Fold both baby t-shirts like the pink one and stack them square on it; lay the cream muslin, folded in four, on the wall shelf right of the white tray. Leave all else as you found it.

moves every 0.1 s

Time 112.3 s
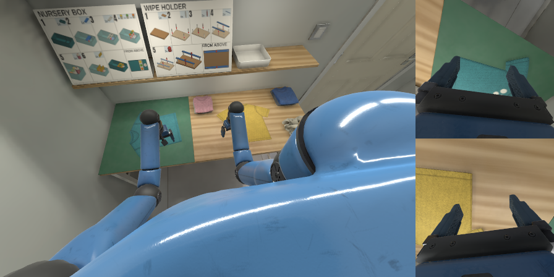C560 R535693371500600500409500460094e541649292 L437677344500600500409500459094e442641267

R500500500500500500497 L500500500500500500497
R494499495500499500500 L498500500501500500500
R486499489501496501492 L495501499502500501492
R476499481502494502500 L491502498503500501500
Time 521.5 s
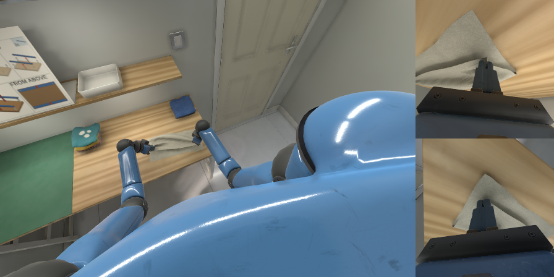C560 R482708359483598509452500412002e533650285 L409708351521590539412499548003e430645256

hold
R501501499
L500500500
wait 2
R501500499500500499500 L500500499499500500500
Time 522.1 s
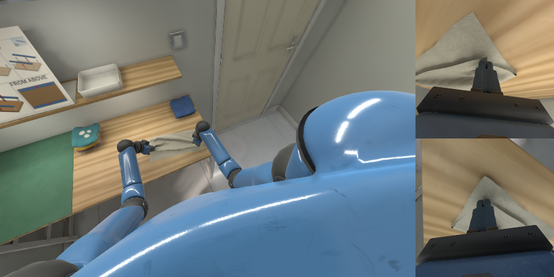C560 R483709359483598509452500412002e533650284 L409708350521590539412499548003e430645256

R501502497 L500501498
R501503496499501498500 L501502497499501501500
R502504495 L501504496
R502504495499500498500 L501504496498500501500
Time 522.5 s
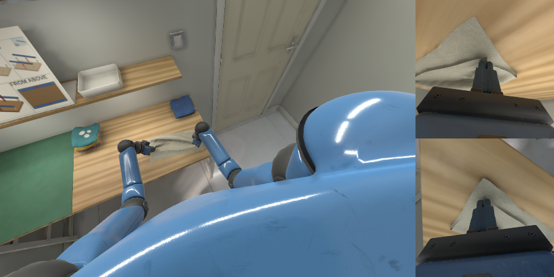C560 R483710357485598508451500413002e533650284 L409710349521590537413500549003e430645255

R502504495 L501503496
R502502497500500499500 L501502497
R502502498500500499500 L500502498499500500500
L500500499
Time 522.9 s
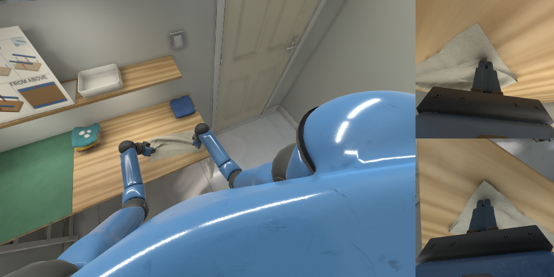C560 R484712356486599508452500413002e534650283 L410711348520591535413500549003e430646255

hold
hold
R501500499500500499540 L499500500500500501540
R500500500500500500540 L499500500500500501540
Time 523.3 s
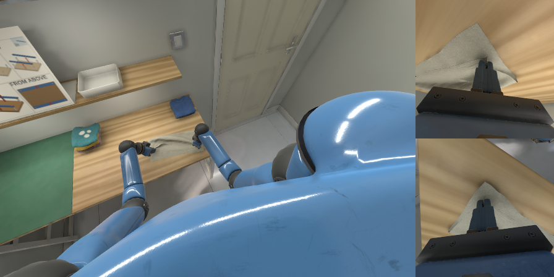C560 R484712355487599508452501413002e534650283 L410711348520591535413500549003e431646255

R500500500500500500540 L500500500500500500540
R501500500500500500540 L500500500500500500540
R500499500500500500531 L500499500500500500540
L500499500500500500534
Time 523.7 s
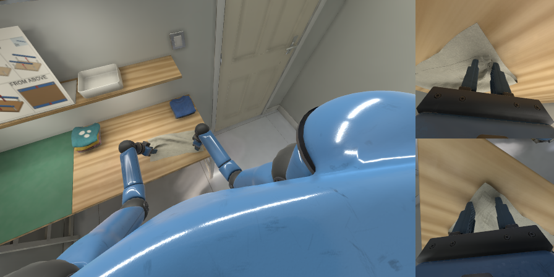C560 R484712355487599508451500413042e534651283 L410711348520591535413500549034e430646255

hold
R500500500
hold
hold
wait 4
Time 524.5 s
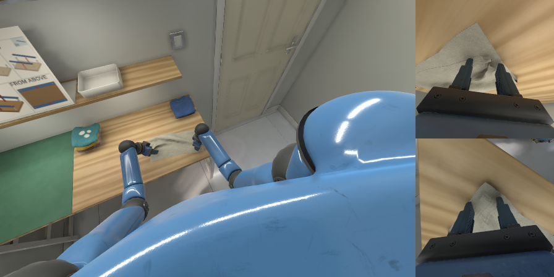C560 R484712355487599508451500413045e534650283 L410711348520591535413500549047e430646255

R500496500 L500497499
R501492499 L500493498
R502488499 L500489498
R502485499 L500486498
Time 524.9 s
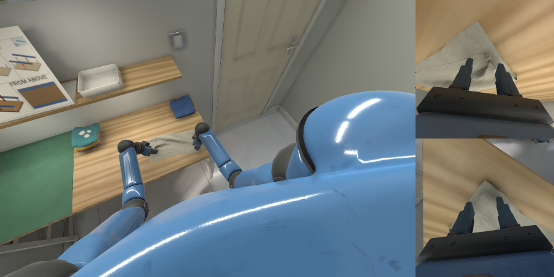C560 R484709355487599508451500413045e534651283 L410708347520591535413500549047e431646254

R501484499 L500485498
R501485499 L500486498
R501488500 L500489498
R501492500 L500493499
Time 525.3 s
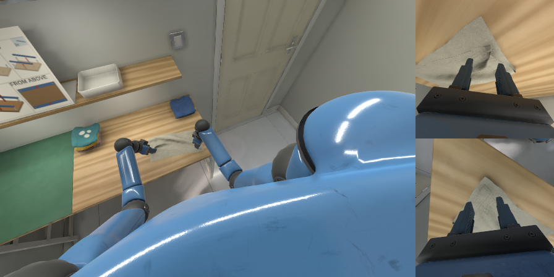C560 R485702355487599508451500413045e534651282 L410702347520591535413500549047e431646253

hold
R500499500 L500499500
hold
hold
L500500500499504501500
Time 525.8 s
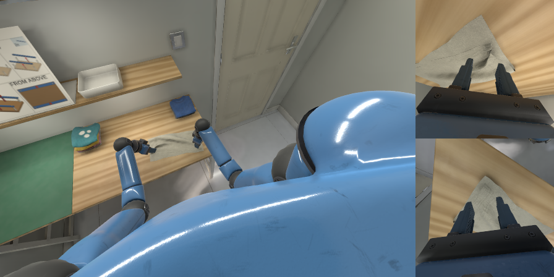C560 R485701355487599508451500413045e534651283 L410701347520591535413500549047e431646253

L499500502498509503500
L498500503497513504500
L498500504497515505500
L498501504496516505500
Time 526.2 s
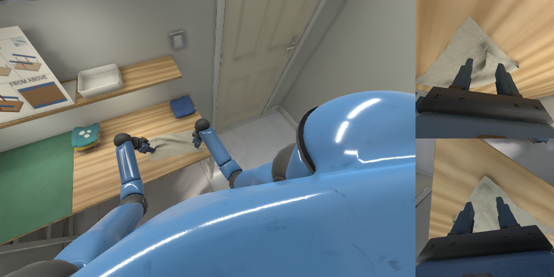C560 R485701355487599508451500413045e534651283 L409702348520594527425497566047e429644258

L498502503496517506500
L498502503496517506500
L498502503496516506503
L499502502496516505500
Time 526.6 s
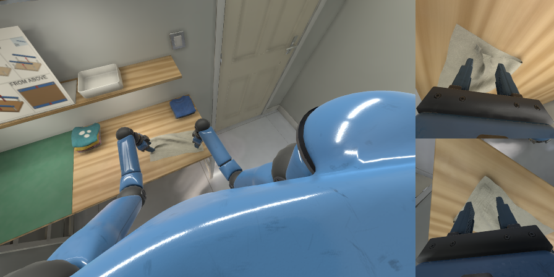C560 R485701355487599508451500413045e534651283 L408703349518597517442496581047e428641265

L499503502496517505500
L498503502496517506500
L499504501496516506500
L499504501496516506500
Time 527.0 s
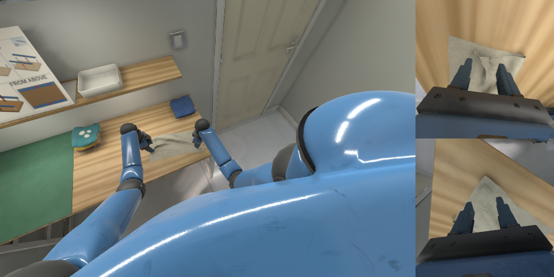C560 R485701355487599508451500413045e534651282 L407704350512599507465498594050e427637271

L499505501497515505500
L500505501498511504500
L501508500499507502500
L500511500499503501500
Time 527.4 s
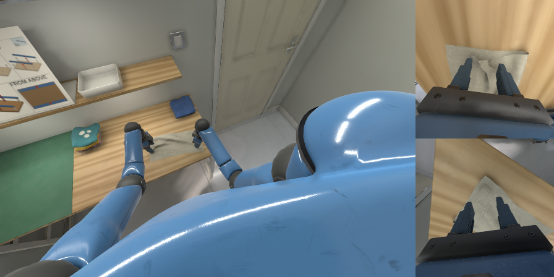C560 R485701355487599508451500413045e534651282 L407707350507600501483500598050e428635275

L499513500
L500511500
L500507500
L500503500
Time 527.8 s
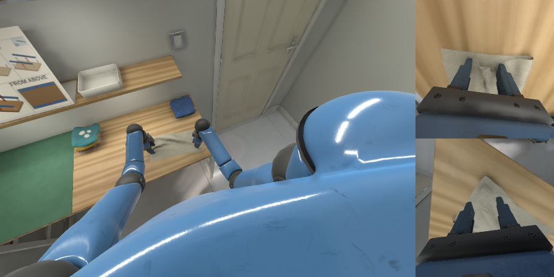C560 R485701355487599508451500413045e534651282 L407712350507600501483501599050e427634276

hold
hold
L500500500
L500502500
L500503500
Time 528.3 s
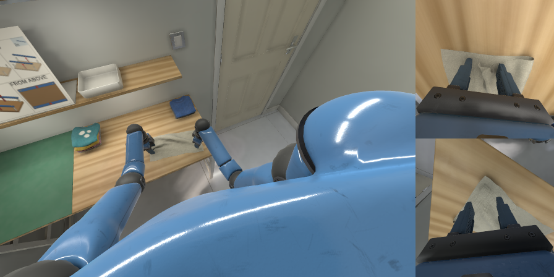C560 R485701355487599508451500413045e534651283 L407713350507600501483501599050e427633277

L500503500
L500503500
hold
hold
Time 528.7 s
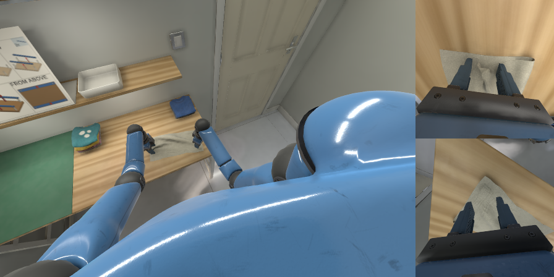C560 R485701355487599508451500413045e534651283 L407713351507600501483500599050e427633278

hold
L500503499
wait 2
L500503499500500500505
hold
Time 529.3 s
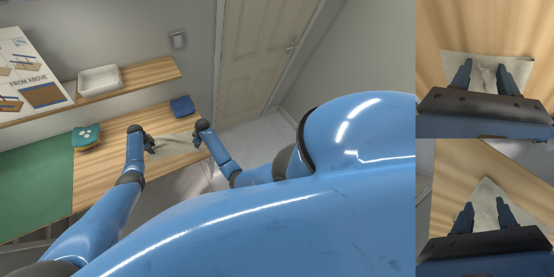C560 R485701355487599508451500413045e534651283 L407713351506600501483500599050e427633277

hold
hold
hold
hold
L501503498500500499506
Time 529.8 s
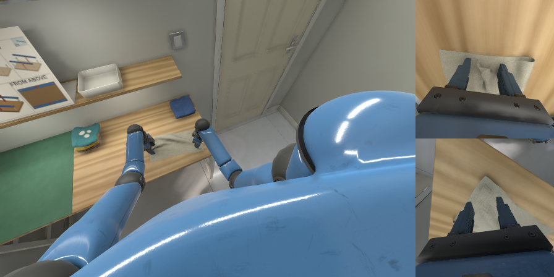C560 R485701355487599508451500413045e534651283 L407713351506600501483500599054e427633277

L501503497
L501503496500500500505
L501503495
L501503495500500499505
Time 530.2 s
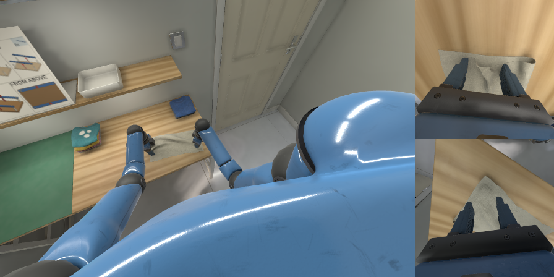C560 R485701355487599508451500413045e534651283 L407713350506600501483500599064e427634276

L501503495
L501504495499500500505
L501504496
L501504496500500500505
